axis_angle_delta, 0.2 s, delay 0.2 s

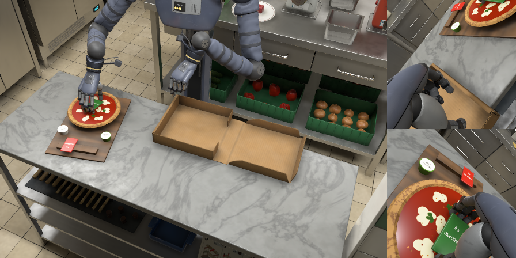R 495 -303 55, 0 0 -100, 100 -8 0, 66, tips 15 6 124, 22 89 125, 4 85 125, -13 90 122, -28 85 109. L 403 33 118, 0 0 -100, -84 55 0, 29, tips 15 -16 124, 15 -78 125, 6 -43 74, -10 -40 66, -21 -39 60. Base. Camera 1566 334 1149, -68 -14 -72, -21 98 1

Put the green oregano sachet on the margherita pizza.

right position: 0.0 0.0 0.0; gripper: 8.0; thumb: 0.0 -0.6 0.0; index: 0.0 0.4 0.0; middle: 0.0 1.1 0.0; ring: 0.0 0.4 0.0; little: 0.0 1.0 -0.2
left position: 0.0 0.0 0.0; rotation: -0.68 0.73 -0.02 0.1; gripper: 2.9; thumb: 0.0 0.0 0.0; index: 0.0 0.1 0.0; middle: 0.0 0.0 0.0; ring: 0.0 0.0 0.1; little: 0.0 -0.1 0.0
base: 0.0 0.0 0.0
